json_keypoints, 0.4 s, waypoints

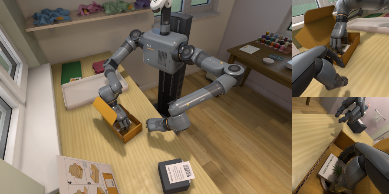R 577 80 31, 2 0 -100, 15 99 1, 65, tips 16 2 124, 27 83 125, 6 84 125, -16 83 121. L 504 259 80, -28 -32 -90, -64 76 -7, 15, tips 17 -24 124, 25 -69 125, 6 -44 75, -13 -40 67. Base. Camera 914 560 783, -55 -47 -69, -64 77 -2
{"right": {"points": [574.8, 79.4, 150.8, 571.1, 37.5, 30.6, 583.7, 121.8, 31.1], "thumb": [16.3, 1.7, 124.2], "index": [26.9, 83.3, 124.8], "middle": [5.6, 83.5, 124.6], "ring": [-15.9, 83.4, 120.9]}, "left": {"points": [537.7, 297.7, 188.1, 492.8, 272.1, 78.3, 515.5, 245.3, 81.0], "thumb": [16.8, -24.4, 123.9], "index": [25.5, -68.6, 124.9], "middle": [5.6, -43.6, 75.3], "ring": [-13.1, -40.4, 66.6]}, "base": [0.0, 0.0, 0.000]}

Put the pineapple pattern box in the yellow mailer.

{"right": {"points": [575.0, 79.5, 148.6, 572.2, 44.7, 28.5, 582.8, 114.9, 28.9], "thumb": [16.5, 9.8, 124.9], "index": [27.1, 79.5, 124.7], "middle": [5.6, 80.9, 124.3], "ring": [-16.0, 83.9, 120.8]}, "left": {"points": [537.0, 297.8, 188.4, 492.4, 272.5, 78.5, 515.6, 245.1, 81.2], "thumb": [16.1, -24.2, 123.8], "index": [25.4, -68.6, 124.9], "middle": [5.6, -44.4, 75.9], "ring": [-13.3, -40.4, 66.7]}, "base": [0.0, 0.0, -0.001]}
